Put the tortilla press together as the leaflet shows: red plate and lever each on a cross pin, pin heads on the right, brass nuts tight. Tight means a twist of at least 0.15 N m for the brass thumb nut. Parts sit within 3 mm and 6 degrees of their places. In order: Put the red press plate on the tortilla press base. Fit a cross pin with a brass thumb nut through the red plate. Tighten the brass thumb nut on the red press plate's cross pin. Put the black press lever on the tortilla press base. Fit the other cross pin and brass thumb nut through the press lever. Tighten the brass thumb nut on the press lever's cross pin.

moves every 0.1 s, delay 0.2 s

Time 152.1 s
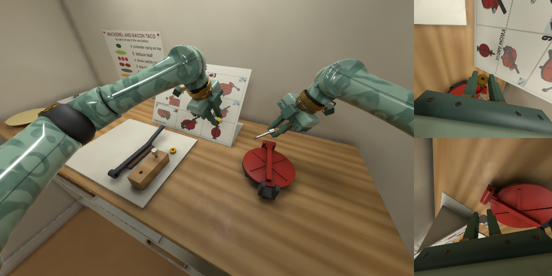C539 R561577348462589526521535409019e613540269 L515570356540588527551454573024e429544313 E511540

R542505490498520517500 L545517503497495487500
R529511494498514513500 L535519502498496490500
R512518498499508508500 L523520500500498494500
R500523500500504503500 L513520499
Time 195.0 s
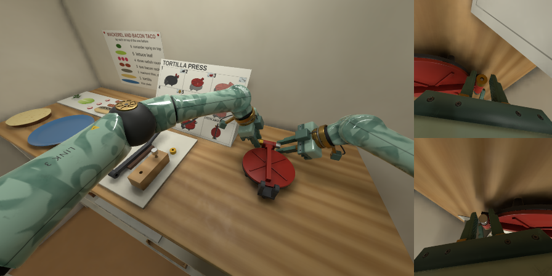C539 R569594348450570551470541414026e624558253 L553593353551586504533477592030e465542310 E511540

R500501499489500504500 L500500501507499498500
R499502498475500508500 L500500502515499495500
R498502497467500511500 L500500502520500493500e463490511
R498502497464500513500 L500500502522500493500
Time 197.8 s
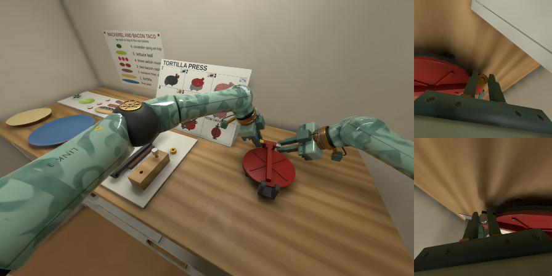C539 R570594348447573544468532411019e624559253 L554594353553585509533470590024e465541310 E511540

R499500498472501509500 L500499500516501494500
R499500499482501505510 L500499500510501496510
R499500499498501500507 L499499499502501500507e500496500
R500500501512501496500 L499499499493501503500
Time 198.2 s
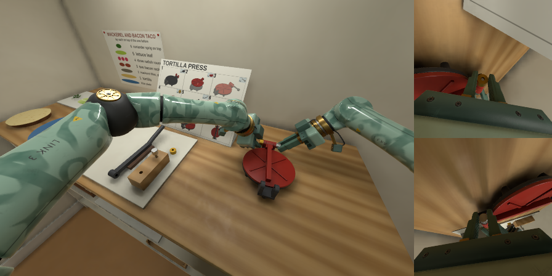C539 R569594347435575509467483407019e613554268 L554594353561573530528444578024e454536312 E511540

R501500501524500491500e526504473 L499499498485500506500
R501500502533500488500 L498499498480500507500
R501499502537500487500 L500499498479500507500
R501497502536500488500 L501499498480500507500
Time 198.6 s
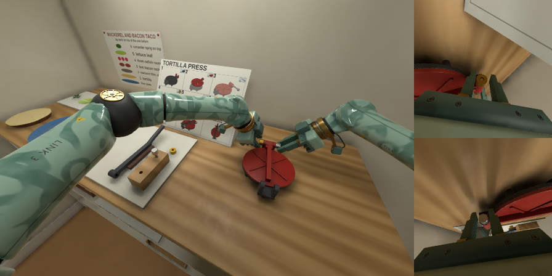C539 R569594347441577526467506406026e617554264 L553593353556580520531457585031e456536312 E511540

R501496501529500491500 L501501497483500506500
R500497500519500494474 L501501498489500504469
R499499500504500499500 L500500499498500501500
R499500499489500504500 L500499500507500498500
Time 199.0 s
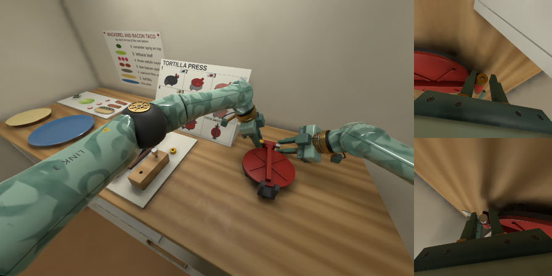C539 R570594348453565559472553420026e625560250 L553594353549587496534485593028e469541308 E511540

R499501498476500509500 L500499502515500495500
R498501497467501512500 L500499502520500493500e463487511
R498501497464500512500 L499499502522500492500
R498500497465500512500 L499499502521500493500
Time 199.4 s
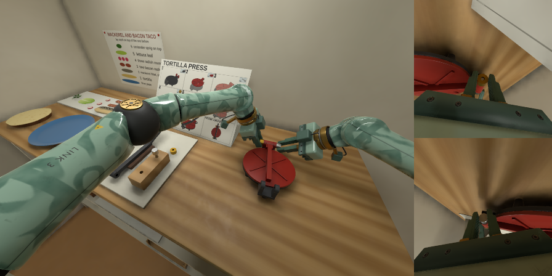C539 R570594348447572544468532411019e624558253 L554594353552585508533471590024e466540310 E511540

R498500498472501510500 L499499501516501494500
R498500498482501506510 L499499501510501496510
R499500499497500500507 L499499500501500500507
R499500500511500495500e514499487 L498499500493500503500
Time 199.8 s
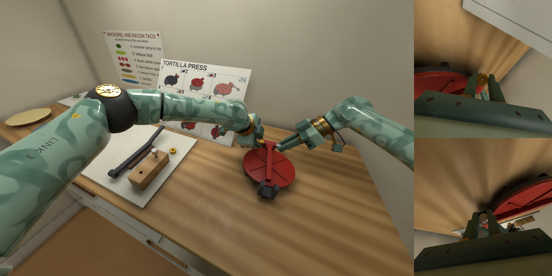C539 R569594347434575510467483407019e613554268 L554593353561573530528444578024e455534312 E511540

R501500501524501491500 L499499498486500506500
R502499502533501489500 L499499498481500507500
R502498503537500488500 L500499498479500507500
R501497502536500488500 L500500498479500507500
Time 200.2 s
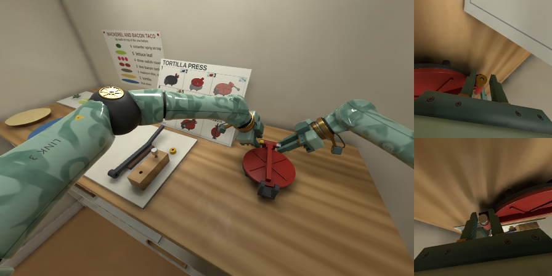C539 R569594347441577526466506406026e617554264 L553593353556580520531457585031e456535312 E511540

R500497501529500490500 L501500497483501506500
R500497500519500494474 L501501497489501504469
R500499500504500499500 L500501499498500501500
R499500499489500504500 L499500501507499498500
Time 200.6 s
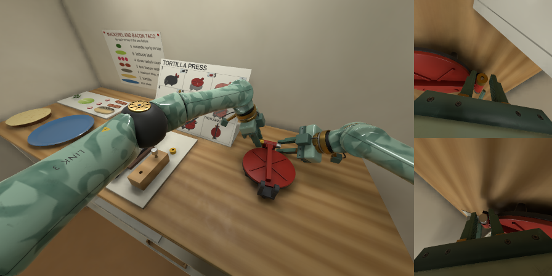C539 R570594348453565560472553420026e626559250 L553593352549587496534485593031e470540308 E511540

R499501498475500509500 L499500502515499495500
R499501498467500512500 L499500503520499493500
R498501497464500512500 L499500503522500493500
R498501497464501512500 L499500502521500493500e477484504
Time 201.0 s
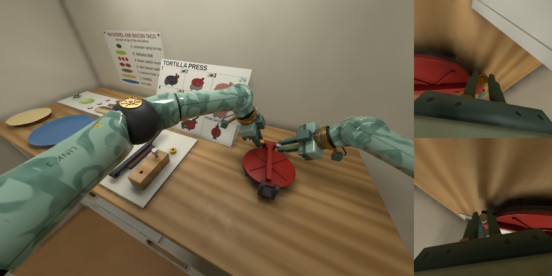C539 R570594348447572544468532411019e624558254 L554593353553585508533471590024e465540310 E511540

R498501497471500510500 L499500502517500494500
R498501498482500506510 L499500501511500496510
R499501499497500501507 L499500501503500500507
R500500501511500496500 L498499500494500503500
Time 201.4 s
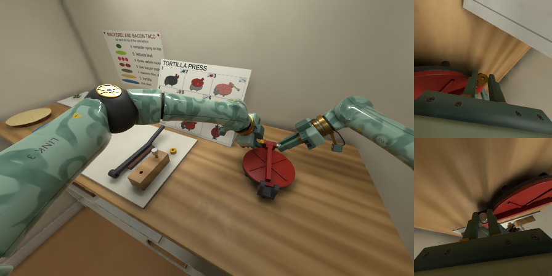C539 R569594347435575510467484407020e613553268 L554593353561574529528445579024e455534312 E511540

R501500501523500491500 L498498499486500505500
R501499501532500488500 L499499498481500507500
R502499502537500487500 L500500497479500507500
R502498502536500488500 L501500497479500507500
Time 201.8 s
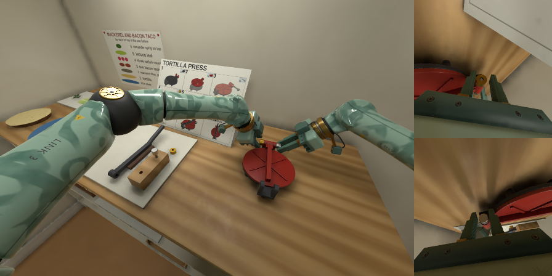C539 R569595347441577526467506406026e616554264 L553593354557580520531457585031e456535312 E511540

R500497501529500491500 L501500498483500506500
R500497500519500494474 L501500498489500504469
R500499500507500498500 L500500499496500501500
R499499499497500502500 L499500500503500499500
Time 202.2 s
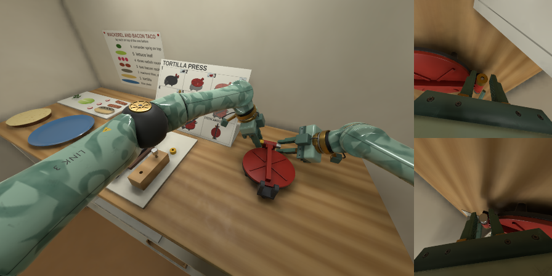C539 R570594348453565560472553420021e625560250 L553593353549587496534485593031e470540308 E511540

R499500499489500504500 L498500501507500498500
R499500499484500506500 L499499501510500497500
R499500498482500506500 L500499500511500496500
R499500499482500506500 L500499501510500496500
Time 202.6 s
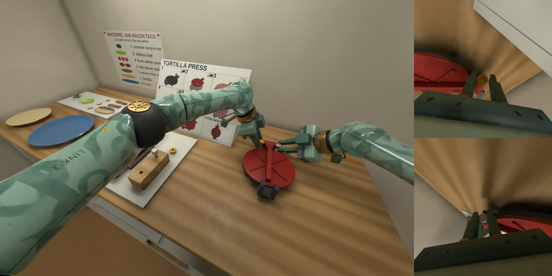C539 R570594348451567555470547417019e625560250 L554594353550587500534480592024e469541309 E511540

R499501499486500505500 L500499500508500497500
R499500499490500503500 L500499500505500498500
hold
L500499500501500500500
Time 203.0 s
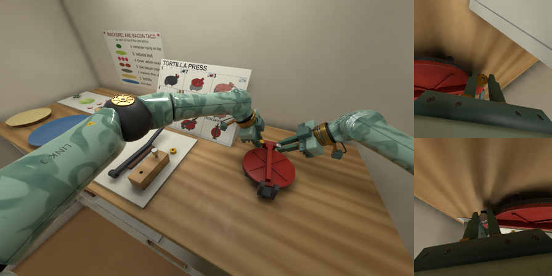C539 R570594348445574539467524409019e622557257 L554594353554583512532466588023e461539311 E511540

hold
hold
hold
R500500498488501505500 L501499501508501497500
R500500497476501509500 L502498502515501495500
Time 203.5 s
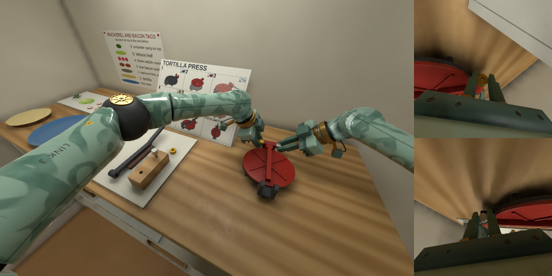C539 R569594348445575537467522408019e621557258 L554594353554583513532465588023e460538311 E511540

R499501498472500510500 L501498502517501494500
R499501498475500509500 L500498502516501494500e489486501
R499500498485501505500 L500498501510500496500
R499500499494500501500 L500498500
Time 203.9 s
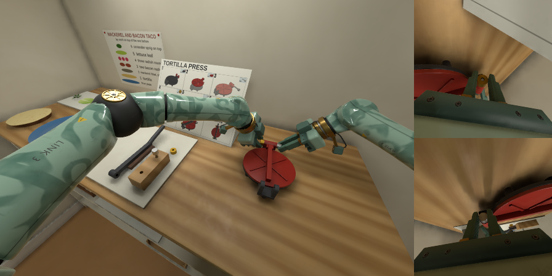C539 R570594347437576516466492406019e615554266 L554594353559577525531450581024e456536312 E511540

L500498500501500500500
hold
hold
hold
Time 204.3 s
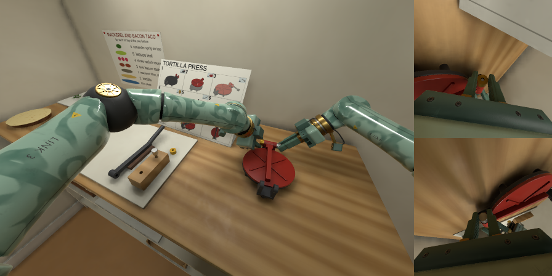C539 R569594347433574506466477409018e610553271 L554594354562572531529442576024e454533312 E511540

hold
hold
L500497500
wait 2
R499500499500500500510 L500497500501500499510
R499500499500500500507 L500497500501500499505
hold
R500500500
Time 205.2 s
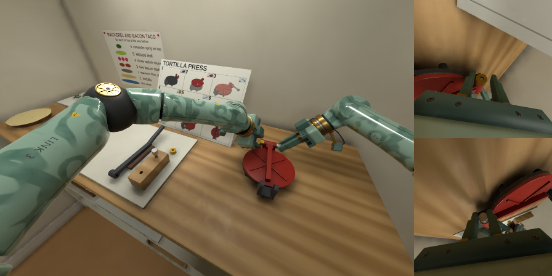C539 R569594347433574506466477409028e610553271 L554593354562572532529442576033e454533312 E511540

hold
hold
R500499499
hold
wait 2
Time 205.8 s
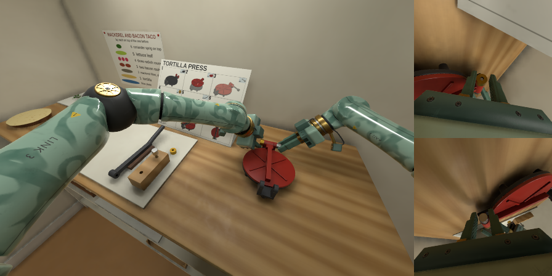C539 R569594347433574506466477409025e610553271 L554593354562572532529441576029e454533312 E511540

hold
L500500499
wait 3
R506497498 L494497499
R513494494 L487493500
R518491485501497498500 L479485500501501502500
R521491474501494496500 L474476498501502505500
